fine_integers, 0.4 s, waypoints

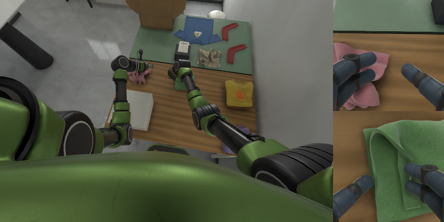R 670 9 40, 29 -25 -92, -4 -97 25, 37, tips 0 -28 146, 12 27 147, -12 27 146. L 655 234 182, 72 0 -69, -7 -100 -7, 30, tips 0 24 146, 12 -23 147, -12 -23 147. Base. Camera 90 10 871, 35 5 -93, 15 -99 0
67042,874,3980,28549,-20,4334,3743,0,-2759,14557,1152,2689,14652,-1151,2699,14620,65531,23366,18223,-28571,1392,-12123,3018,0,2432,14563,1151,-2281,14661,-1152,-2310,14656,0,0,0

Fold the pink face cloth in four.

67073,4005,4200,30742,-43,3771,3724,0,-2759,14457,1152,2681,14641,-1152,2599,14620,65522,23349,18231,-28564,1396,-12118,3048,0,2440,14559,1152,-2348,14657,-1151,-2322,14651,-15,-6,-1
